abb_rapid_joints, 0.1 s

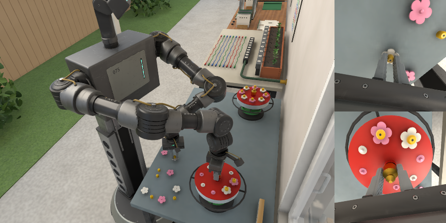R joints 89 -8 -111 54 -72 11 -43, 589 -3 970, 0 0 -100, 30 -96 0, 29. L joints 71 0 -121 112 -67 -29 -26, 296 54 830, 0 0 -100, -74 -67 0, 14. Torso joints 852. Base. Camera 884 -544 1805, -56 55 -62, 75 65 -10
T_ROB_R: MoveAbsJ [89.0,-8.2,-111.5,54.3,-71.8,11.5,-42.6], vmax, fine, tool0;
T_ROB_R: g_MoveTo 28.7;
T_ROB_L: MoveAbsJ [71.3,0.0,-121.4,112.0,-67.3,-28.9,-26.3], vmax, fine, tool0;
T_ROB_L: g_MoveTo 13.8;
Set_torso [851.6];
Set_base [0.0,0.0,0.0];

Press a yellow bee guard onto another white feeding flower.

T_ROB_R: MoveAbsJ [88.2,-8.2,-111.0,53.4,-72.0,10.9,-12.5], vmax, fine, tool0;
T_ROB_R: g_MoveTo 0.3;
T_ROB_L: MoveAbsJ [72.5,0.2,-120.3,113.4,-68.6,-28.0,-21.2], vmax, fine, tool0;
T_ROB_L: g_MoveTo 0.0;
Set_torso [854.7];
